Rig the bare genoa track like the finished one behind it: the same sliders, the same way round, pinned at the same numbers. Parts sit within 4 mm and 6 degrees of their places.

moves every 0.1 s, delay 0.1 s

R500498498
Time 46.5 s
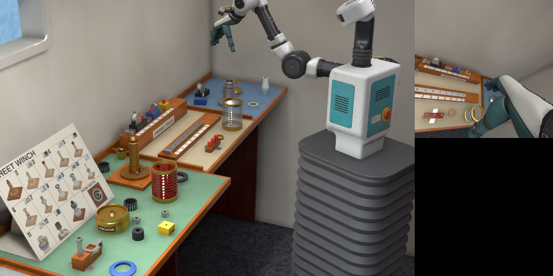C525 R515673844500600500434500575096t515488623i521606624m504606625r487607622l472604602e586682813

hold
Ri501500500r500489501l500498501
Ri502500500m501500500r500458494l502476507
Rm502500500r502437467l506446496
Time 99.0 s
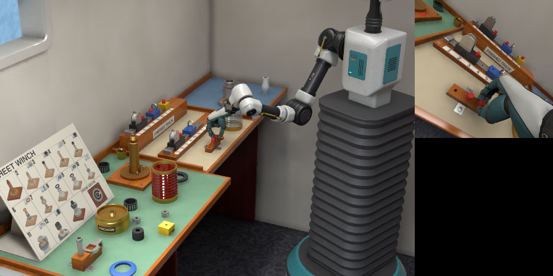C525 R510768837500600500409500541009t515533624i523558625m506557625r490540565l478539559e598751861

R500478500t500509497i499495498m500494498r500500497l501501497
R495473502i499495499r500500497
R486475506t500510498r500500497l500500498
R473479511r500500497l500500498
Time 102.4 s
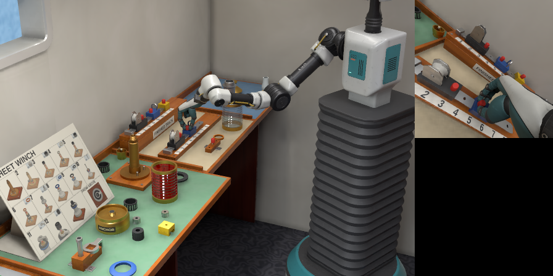C525 R479762849500600500409500541007t514534624i524556625m505556625r490543556l478542551e575735866

R502497500t499500500i500499500m500499500
Rt500498500i500502500m500502500
Rt500496500i500504500m500504500
Rt501490500i500513500m500513500r500499502l500499501
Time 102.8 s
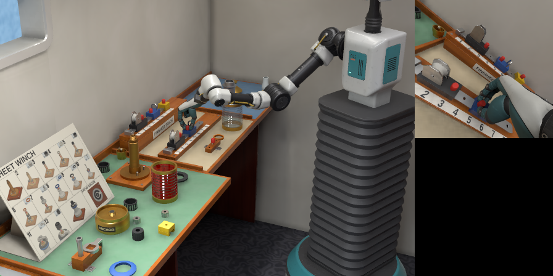C525 R480762849500600500409500541010t513532624i524557625m505557626r490543556l478542551e575735866

R501496500t501482500i500521500m500522500r500496504l501498505
R501485498500499500500t501486500i500518500r500499505l500499503
R502474495500497500500i500510500m501509500r500499503l501498503
R503471487500491500500r500501504l501498503
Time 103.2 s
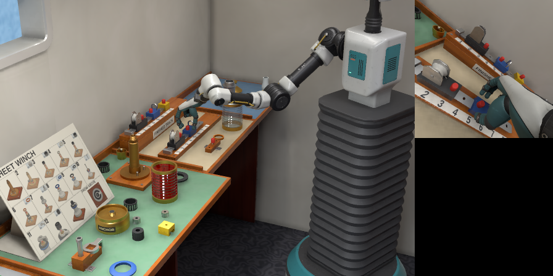C525 R480761849500600500409500541045t514516624i524577625m505577625r490541560l478540555e575735866

R505476479500486500500
R505481474500482500500r500501503l500500502
R505484472500481500500r500500502
R505485473500482500500l500500501
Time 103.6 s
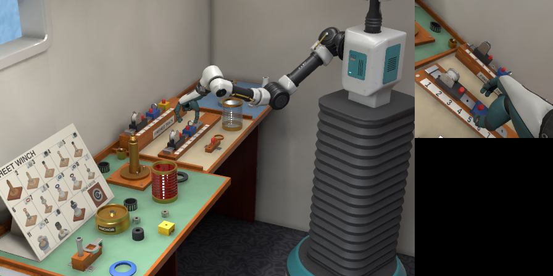C525 R481751842500600500403500525050t515514624i524580626m506579625r490541564l479538558e574733863

R505484473500482501500r500499501l500500501
R506485473500481501500r500499501
R506485472500481500500
R505485473500481500500
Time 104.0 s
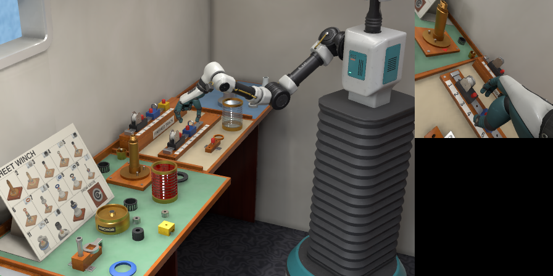C525 R482746831500600500400500499050t515514624i524580626m506579625r490541565l478539559e574731859

R505485472500482500500
R505485473499482500500
R505485473499482500500
R505485474500482500500
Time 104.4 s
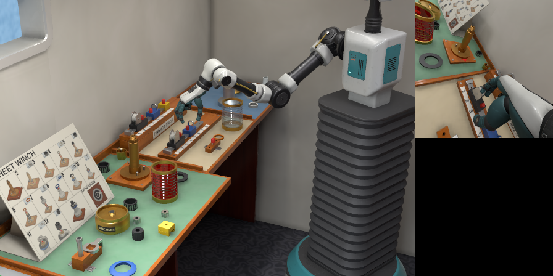C525 R483741820500600500403500474050t515514624i524580626m506579625r490540566l478539559e573727854

R505486475500483500500
R505488480500486500500
R504490485500490500500
R503494492500495500500
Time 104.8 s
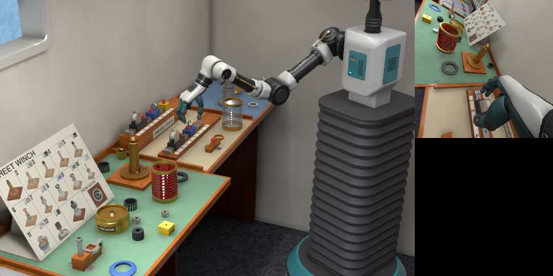C525 R485736810500600500412500453050t515514624i524580626m506579625r490540566l478539559e571722850

hold
hold
hold
B501501500
B505503501
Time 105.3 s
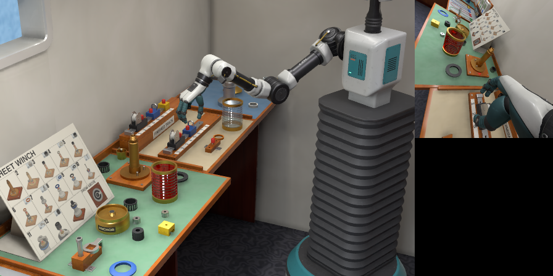C525 R485735808500600500414501449050t515514624i524580626m506579625r490540566l478539559e571721849

B510506502
B516509503
B522513505
B527516506
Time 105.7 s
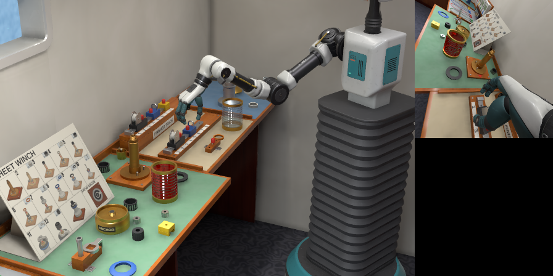C525 R484735803500600500414500448050t515514624i524580626m506579625r490540566l478539559e569721844

B531518507
R501499499 B534520507
B537523508
B541525509
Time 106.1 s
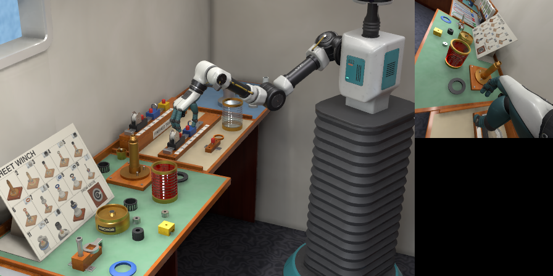C525 R479735785500600500415500447050t515514624i524580626m506579625r490540566l478539559e564721828

B543526509
B545527509
B546528510
B547528510
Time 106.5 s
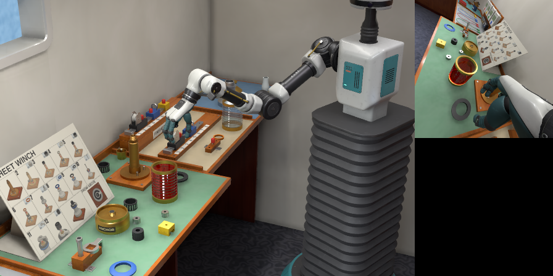C525 R473735760500600500417500444050t515514624i524580626m506579625r490540566l478539559e557721804

B547527510
B545527510
B544526510
B541525509
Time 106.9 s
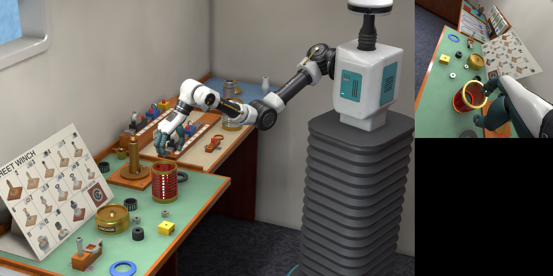C525 R468735731500600500419501442050t515514624i524580626m506579625r490540566l478539559e550721779

B539523508
B535521507
B531518507
B527516506
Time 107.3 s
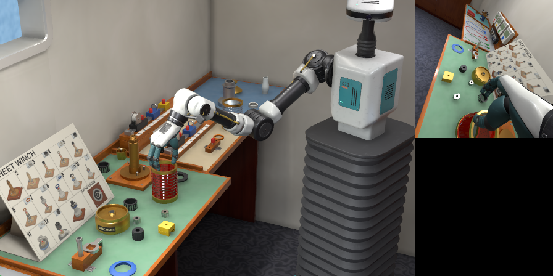C525 R464735708500600500420501440050t515514624i524580626m506579625r490540566l478539559e545721758

B522513505
B517511504
B513508503
B507504501
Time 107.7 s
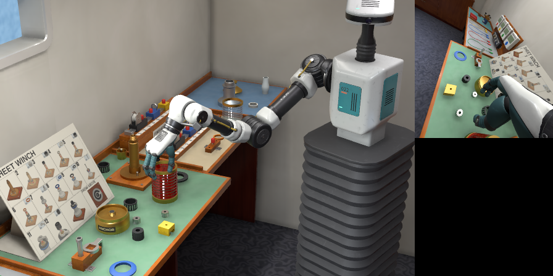C525 R462735694500600500421501439050t515514624i524580626m506579625r490540566l478539559e542721745

hold
hold
R504508493500496500500
R506520481500491500500
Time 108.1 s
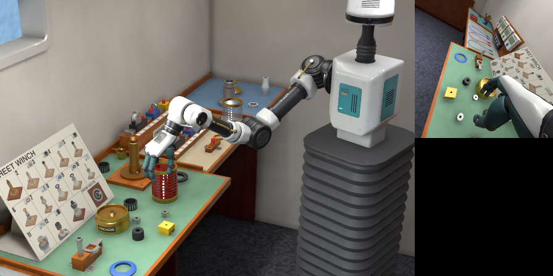C525 R461735692500600500421500438050t515514624i524580626m506579625r490540566l478539559e541721743

R508531471500486500500
R508535468500483501500
R509537469499483501500
R509536471499484501500
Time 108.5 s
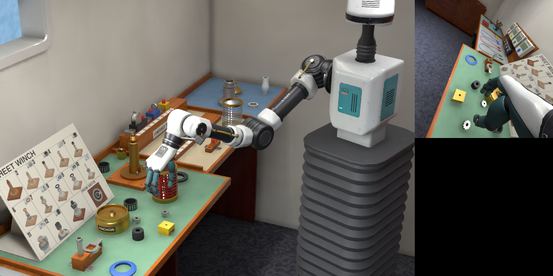C525 R463746682500600501433501426050t515514624i524580626m506579625r490540566l478539559e543721740

R508529477499487501500
R506520482499490500500
R504510490500494500500
hold
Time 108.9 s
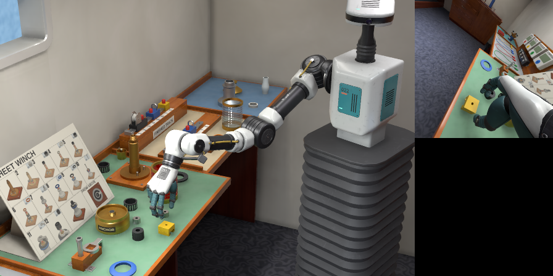C525 R466760672500600500449500414050t515514624i524580626m506579625r490540566l478539559e544716736

hold
hold
R501512500499499500500
R501525499499497500500
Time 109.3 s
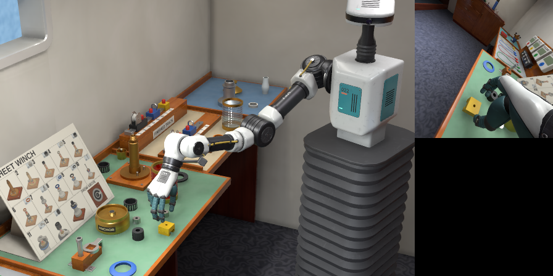C525 R466760671500600500450500414050t515514624i524580626m506579625r490540566l478539559e544716735

R501532500
R501526500500499501500
R502515501
R503505500
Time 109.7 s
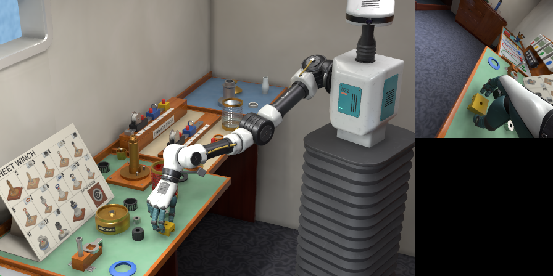C525 R466771671500600499452500412050t515514624i524580626m506579625r490540566l478539559e543714735

hold
hold
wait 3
R502497500
hold
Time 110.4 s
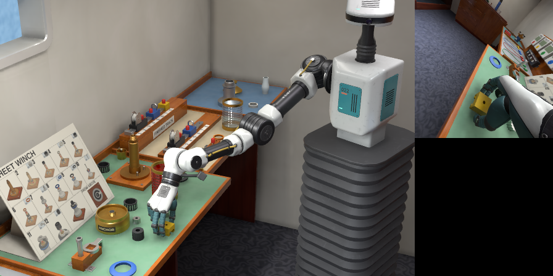C525 R466773671500600499452499412050t515514624i524580626m506579625r490540566l478539559e543714735

hold
R502498500
hold
hold
Rt500512500i500488500m500488500
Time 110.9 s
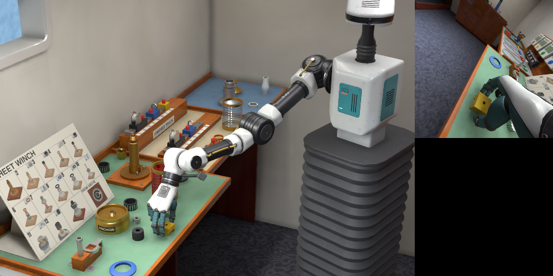C525 R466773671500600500452500412050t515514624i524580626m506579625r490540566l478539559e543713735

hold
Rt500511500i499488500m500488500
Rt501504499i499497499m500497499
Rt502517495i499492497m499493496r500500498l501501499
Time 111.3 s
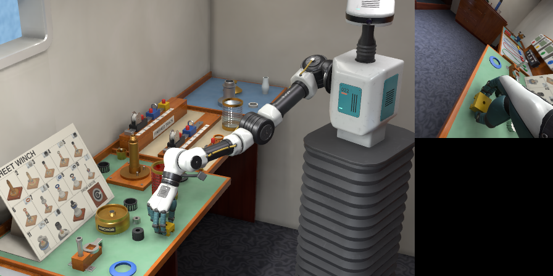C525 R466773671500600499452499412034t514520625i524570626m507570626r490540566l478539559e543713735

Rt503530491i498487496m499488494r500500497l501501497
R502490502t503533489i498485496m499485494
R503477504500501500500i498483495m500484494r500500497l500500498
R505468511500503500500r500500497l500500498
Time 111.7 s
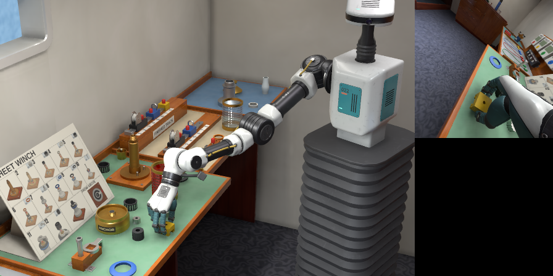C525 R466772671500600500452500412032t515522624i523570625m506569625r490540563l479540557e543714735

R507466519500505500500l500501498
R509467527500506500500t503532489r500500497l501501498
R511465533500507500500
R512464538500509500500r500501497l500501498
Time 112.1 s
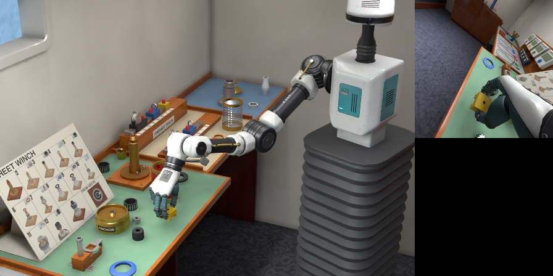C525 R468760677499600499447499415032t515522624i524569625m507569625r490540560l479540554e546725741

R513463541501510500500
R513463542501510499500
R512464542500510499500r499501499l500501499
R511466544500511499500
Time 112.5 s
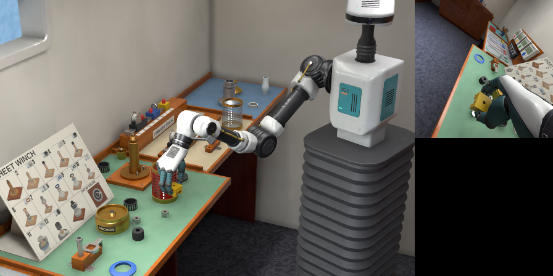C525 R472746693499600500437499423032t515523624i524569625m507569625r491541557l479541552e547733750

R510471547500513499500
R508476550501514499500r500501499
R506482552501516499500
R504487554501517500500
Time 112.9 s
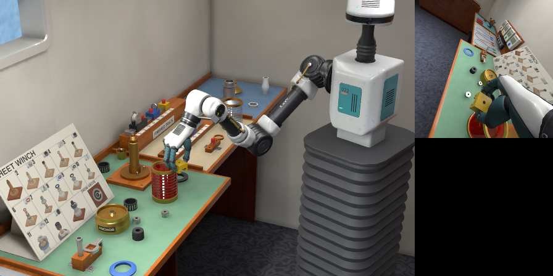C525 R476735712499600499424499435032t515523624i524569625m507569625r490542556l478542551e545737763

R503493555500518500500
R501499554500518499500
R497505551500519499500
R494510549500519500500
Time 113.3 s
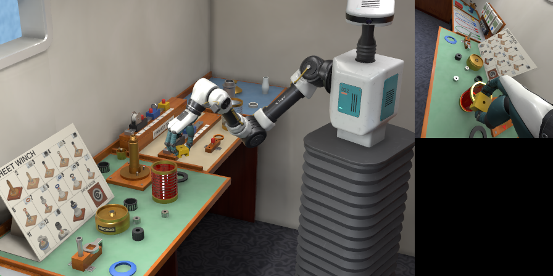C525 R477733733499600499411499455032t515523624i524569625m507569625r490543556l478542551e542738786

R491516545500519500500
R489520542500519500500
R486524538500518499500
R485526533501517500500
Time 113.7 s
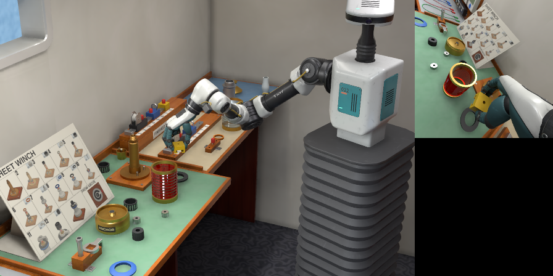C525 R473739752500600499402499480032t515523624i524569625m507569625r490543556l478542551e542732811

R486524526501514500500
R489518518500511500500
R494509510
hold
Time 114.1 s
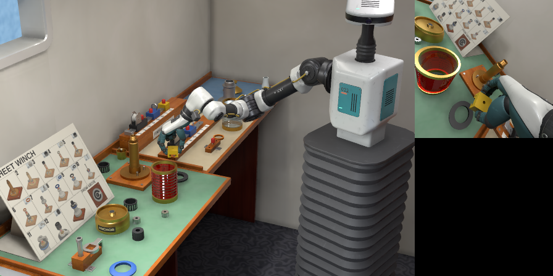C525 R467749763500600500400500500032t515523624i524569625m507569625r490543556l478542551e544729819

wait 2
R501498499
hold
R500498499
R500499498
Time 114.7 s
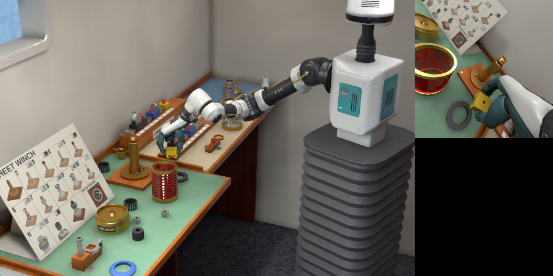C525 R467750764500600500400500501032t515523624i524569625m507569625r490543556l478542551e544728820

hold
hold
hold
B500501499
B497502491
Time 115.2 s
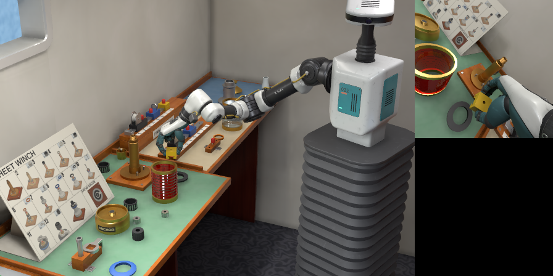C525 R466751764500600500400500501032t515523624i524569625m507569625r490543556l478542551e544729819

B490503477
B482506461
B477508448
B472510438
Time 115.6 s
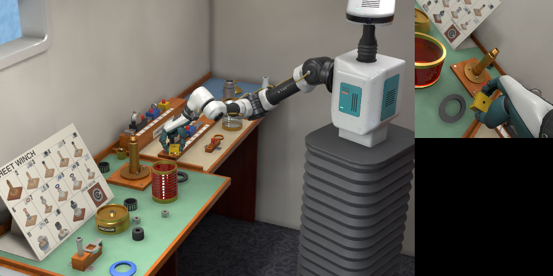C525 R470751776500600500400500508032t515523624i524569625m507569625r490543556l478542551e552729827

B470511432
B470511432
B472510435
B475509442
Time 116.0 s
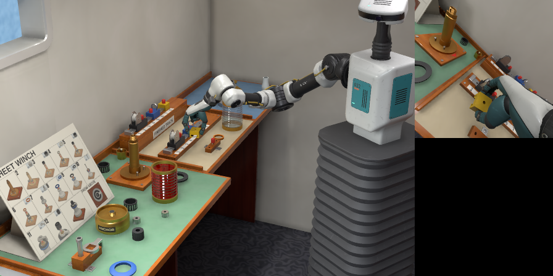C525 R491750814500600500404500527032t515523624i524569625m507569625r490543556l478542551e580729847

B480507455
R498499499501501500500 B486505470
B494502486
hold
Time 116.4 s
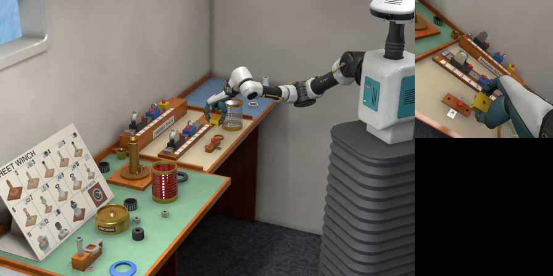C525 R510750838499600500409500541032t515523624i524569625m507569625r490543556l478542551e603729857

R497500498
hold
hold
hold
